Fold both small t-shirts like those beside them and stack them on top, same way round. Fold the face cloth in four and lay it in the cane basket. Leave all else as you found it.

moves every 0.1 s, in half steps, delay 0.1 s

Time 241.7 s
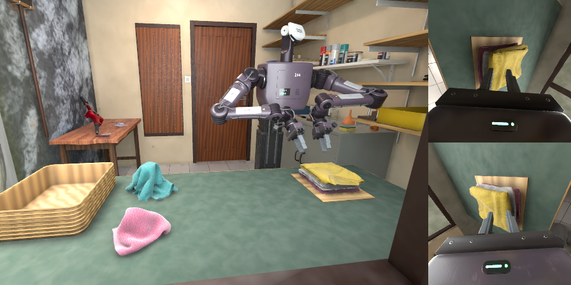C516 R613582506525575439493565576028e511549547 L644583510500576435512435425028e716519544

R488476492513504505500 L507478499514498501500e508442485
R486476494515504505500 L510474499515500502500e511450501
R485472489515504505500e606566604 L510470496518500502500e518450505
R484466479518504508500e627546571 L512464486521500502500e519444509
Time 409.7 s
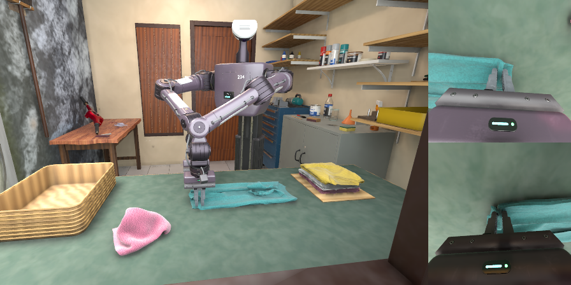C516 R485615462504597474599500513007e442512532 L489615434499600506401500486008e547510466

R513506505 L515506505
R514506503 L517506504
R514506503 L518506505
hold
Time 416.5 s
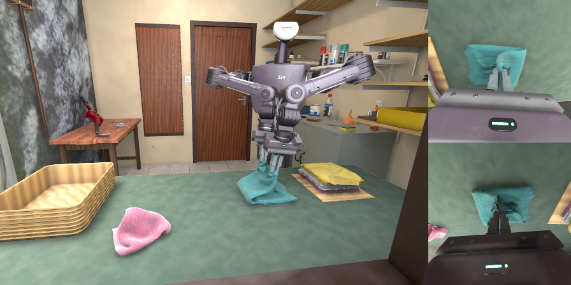C516 R556586473490596473598514512003e505497532 L560586444485599505402486486007e637491464

R513516502495502507500 L513516502498500507500
R515522502495502510500 L518522502498500510500
R520528501492502512500 L521528502498500513500
R521532500491502514500 L521532502499500514500
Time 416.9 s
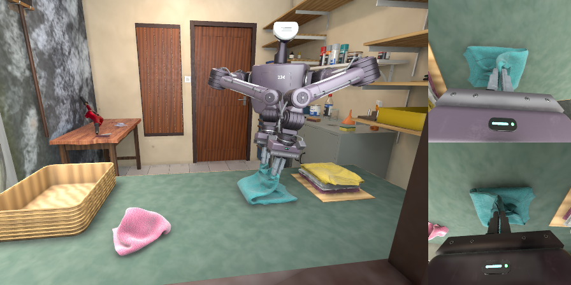C516 R559590473484594470597520511003e512500528 L563590444479598504403480486007e645494464

R521536502492502512500 L522536504499500514500
R518536505492502512500 L520538504497500514500
R517536506494502514500 L518538505497500514500
R517538506494502514500 L518538505498500513500
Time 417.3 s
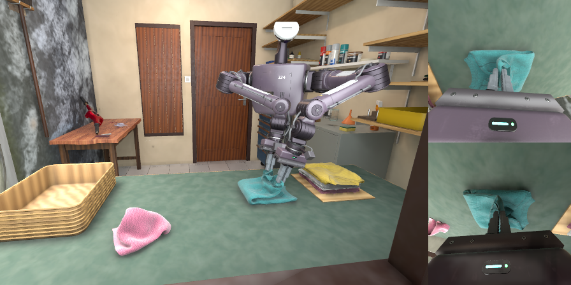C516 R564599473474590465595530508003e522505524 L567599444469595502406469486007e654500464

R515536505494502511500 L515534505498500513500
R514530503495500510500 L513530505499500511500
R508522503497500508500 L510522505500500508500
R504516504e524508497 L506516503498498504500
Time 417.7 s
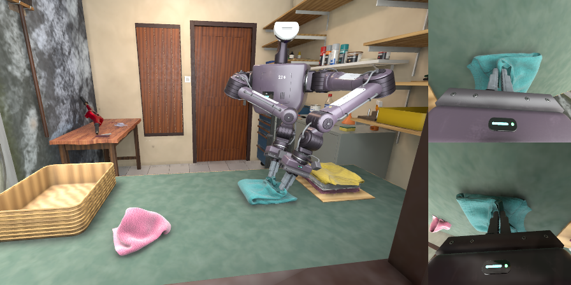C516 R567606474466586462592538506003e531510522 L571607445461592502409461486007e660504466

R501508504499500501500 L500508503
L500502503499500501500
hold
hold
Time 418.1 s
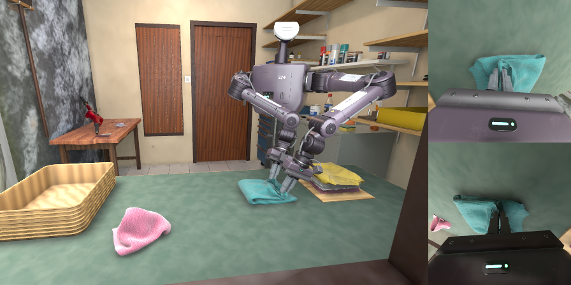C516 R567608474465586462592540505003e533510522 L571608445459591501410459486007e661505466

hold
Re497514503
Re491526505
R500500503500500500523e490530507 L500498503500500500519
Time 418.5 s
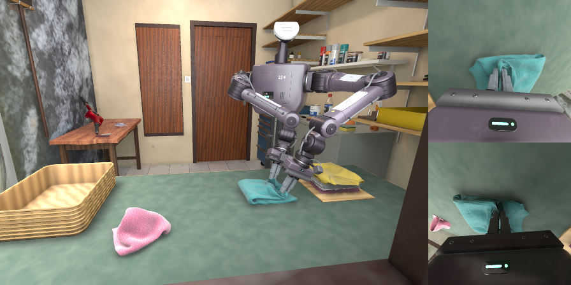C516 R567608474465586462592540505003e531513523 L571608445459591501410459486007e661505466

R500498503e494522505 L500496503
R500496503499502501500 L501494504
L501494504501500501500
R501498501500500500500 L500496503
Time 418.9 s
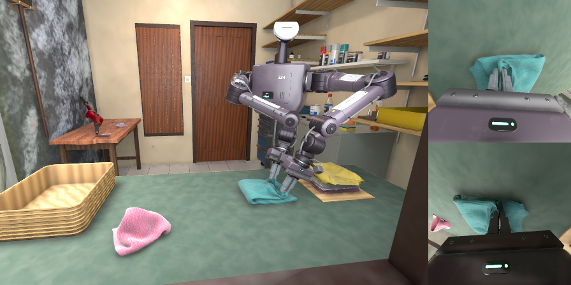C516 R568608474465585462592540505013e531516523 L572608445459591501410459486020e661505466

R500498503
hold
hold
hold
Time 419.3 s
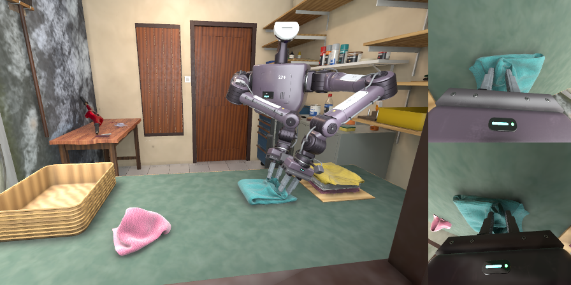C516 R568608474465586462592540505026e531516523 L571608445458591502410459486026e661505466

R506498503 L504498504
R511496503 L511498503
R518494505 L520494504500500497500
R525492507 L527492506
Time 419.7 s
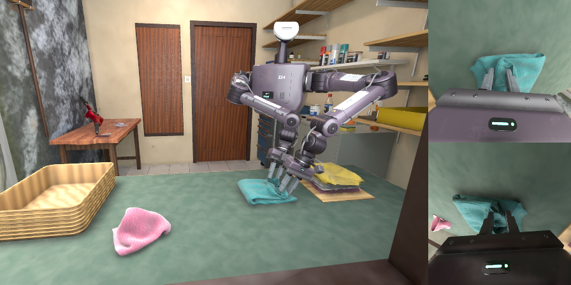C516 R569608474465585462592540505026e533516523 L573608445458591502410459486026e663505467

R528484507502500496500 L528484507500500497500e514484501
R528474507503500492500 L528474507500500492500e508478500
R520466507503498489500 L521464505501500486500
R511462503505498485500e473474500 L513462505502502485500
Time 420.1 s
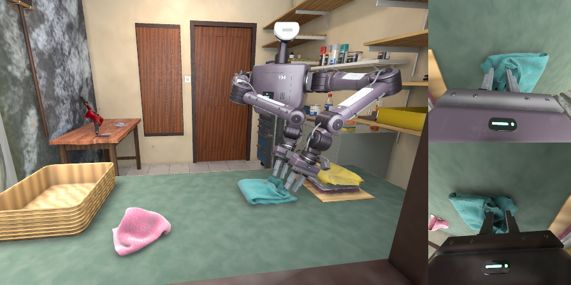C516 R576603475469588463593536506026e533514523 L579603446463593502408464486026e666500468

R503460503506498483500e467460500 L504460504502502482500
R499458501508498482505e464456503 L497458503502500482505
R493460501508498485500e463454504 L490460501502500485500
R484464501508498488508 L484464501502500485508
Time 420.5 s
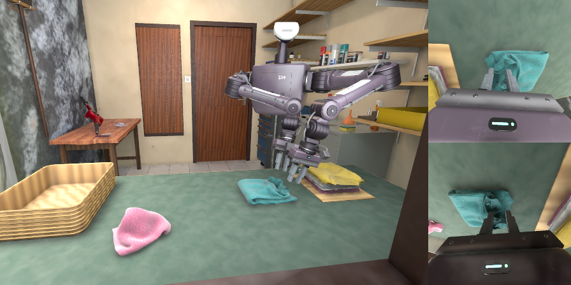C516 R576595475481593467597523509026e525505523 L580595446475597504404476486026e660495466

R480470502506498489500e466466507 L482468501502500487500
R479474500505500490510e470472508 L479474500502502490510
R482480501505500493500e476486509 L482482501502502493500
R487488501 L487486501500500494500
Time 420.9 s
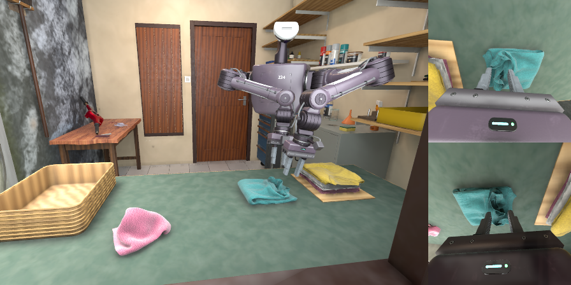C516 R572588474489595472598515511036e518499525 L575588446484599506402485486036e652491465

R493492501501500499500 L493490501
R497496503
hold
hold
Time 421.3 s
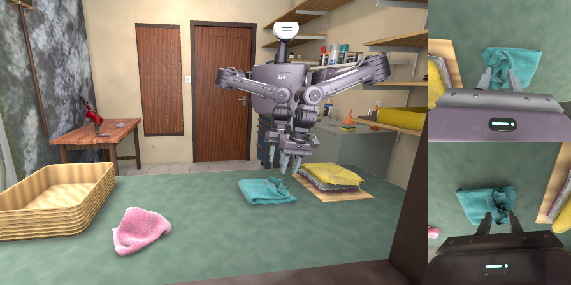C516 R571587474489596473598514511036e517499526 L574587446485599506402486486036e650491464

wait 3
R498498504
hold
hold
R493500501499500499497 L494500503500500500497
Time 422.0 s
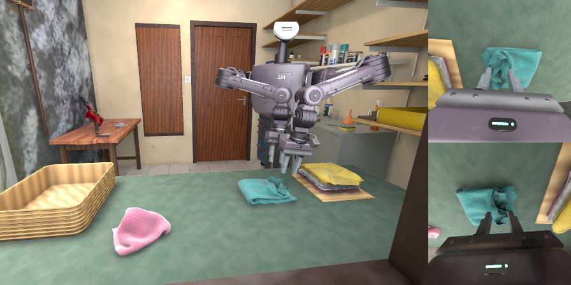C516 R570588474489596473598514511036e517499526 L574587446485599506402486486036e650491464

R486500499497498497493 L486500502501500499493
R478502496497498497500 L476502503
R471506494496500496487 L469504504503500497487
R466510493495500494500 L466508504504500496500
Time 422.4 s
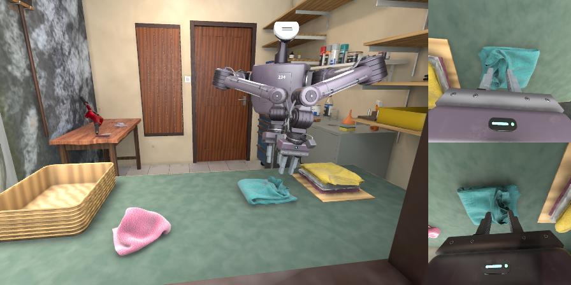C516 R566588473492595471599512511025e511499528 L570588446486599507402488486023e645491464

R464512493495498494492 L463512504504500496494
R463516495496498496500 L462516502503502497500
R465518494496498496494 L463518501502502496494
R468522494496498496500 L467522503502500496500
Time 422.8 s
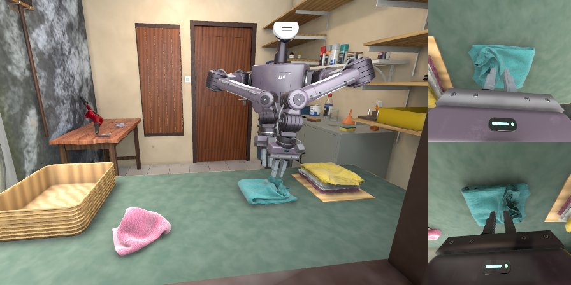C516 R558592471496594468599509512011e504501533 L562592445490599510401491486011e633494464

R470526497497500494500 L470526503502500496500
R475532499500500494500 L476530500502500496500
R480534499500498494496 L480534499499500496496
R483536499e493516507 L483538499499500496500
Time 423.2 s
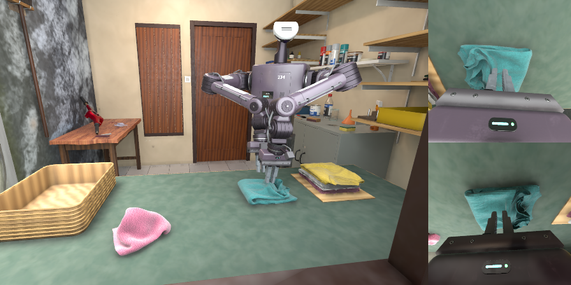C516 R552599470500594467599505513004e499506536 L556599445493599511401495486004e623498465

R487536501500500497500e496516504 L487536501500500497500
R501534501e504522499 L500534503
R515532505e515524492 L515532505
R531522507e519516488 L531520504
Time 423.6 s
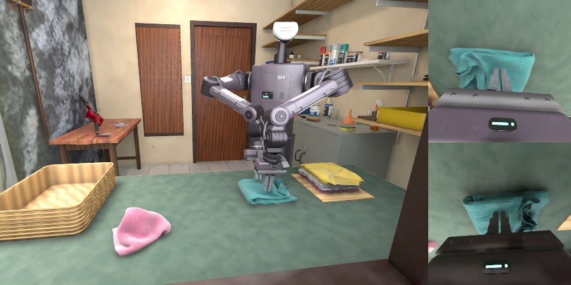C516 R552607470501595467599503513004e500510536 L555607445495599512401496486004e620503466

R539512508e520512487 L539512508
R542506508499500501500e528510483 L542506508500500503500
R542504508498500504500 L543504509500500506500
R539502508498502510500 L542502508500500508500
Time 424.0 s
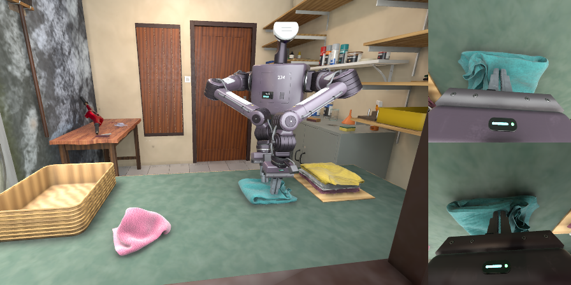C516 R561610471500594467599505513004e506512532 L564609446492599511401494486004e630503464

R539500508498502513500 L539502508498500510500
R539500508499502511500 L539500508497498511500e557492497
R538502509498502510500 L541500509498498510500e555494501
R538502509498502510500 L538502509498500510500
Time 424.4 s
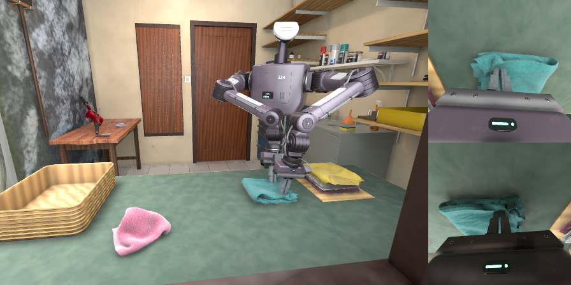C516 R570610472491594466598513511004e516513527 L573610447484598510402486486004e644502463

R538502509500502508500 L538504509500500508500
R539502508498502507500 L539502508500500508500
R539500508498500507500 L539500508498500507500
R535490509498500504500 L536490507
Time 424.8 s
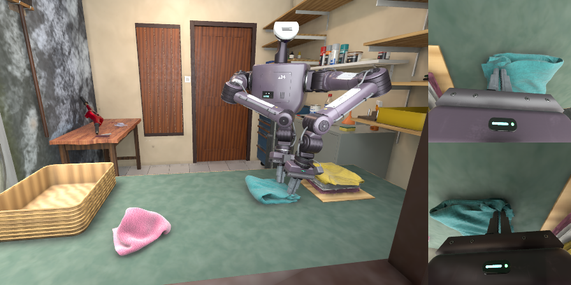C516 R579611473485593465598519510004e527515524 L582611449478597509403480486004e656502465

R529476508 L531476507
R520466507 L518466505
R510460505500500500504 L510460505501500499504
R501456501501500499500e499474496 L503456503
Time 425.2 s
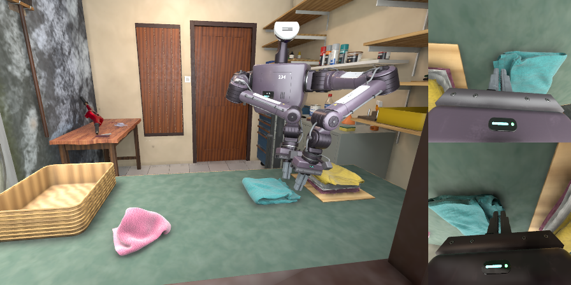C516 R584604474485592465597520510004e530513523 L587604449478597509403479486004e663499467

R496456501500500497509 L499456501500500497509
R493456501500500494500 L493456501500500494500
R489460502500498494513 L487458501502500493505
R486464502500498494500 L486464502502500493500e473478494
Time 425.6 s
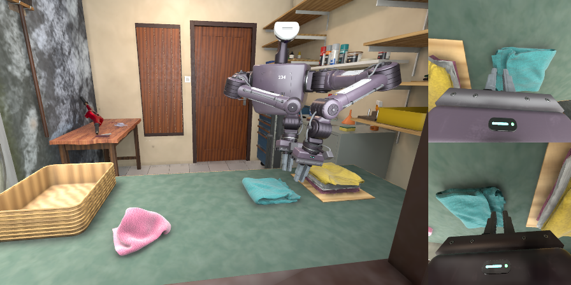C516 R582595474488593465598517511017e525508523 L586595449481598510403483486018e662496466

R484470501500500494503 L484470501500500494500
R487478501502500496500 L489478502
R493486501 L491486502500500497500
R496492501 L496492501
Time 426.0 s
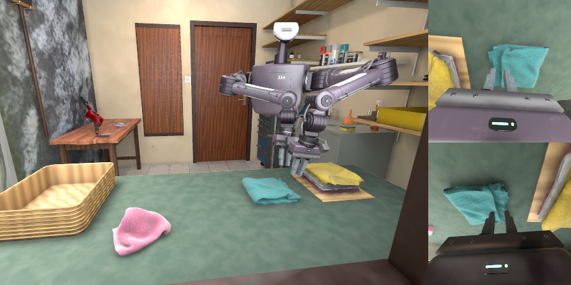C516 R580590474491594466598513511020e521506525 L583590449484598510402486486018e658492466

hold
hold
hold
R494498503499500499500 L496498501
R490498504500500497496 L490498501499502499500
